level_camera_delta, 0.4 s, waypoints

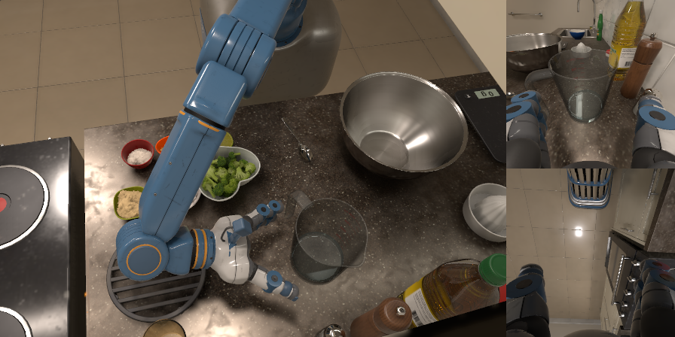R -352 490 814, 0 100 0, 22 0 -98, 115, tips 0 -72 116, 15 70 117, -15 70 117. L 71 630 235, 94 31 13, 16 -7 -98, 115, tips 0 72 116, 15 -71 117, -15 -71 117. Camera 752, 4 85 53, 100 -5 0

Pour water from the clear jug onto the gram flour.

R500500500 L511527499507483505500i500500500m500500500
